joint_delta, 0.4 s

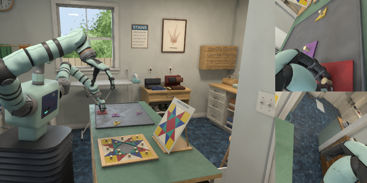R joints 143 83 -100 94 -120 108 -158, 499 -308 1287, 0 0 -100, 94 -34 0, 81, tips 13 -10 103, 18 89 104, 3 90 105. L joints 78 131 -108 126 139 -26 -49, 300 451 916, 0 0 -100, -87 50 0, 7, tips 13 -28 105, 20 -48 105, 6 -47 106. Torso joints 233. Base. Camera 693 -1074 1447, -6 97 -23, 100 7 1

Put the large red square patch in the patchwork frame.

Rt500500500 L491537566512513437553499t500500500i500499499m500502499 B500500500
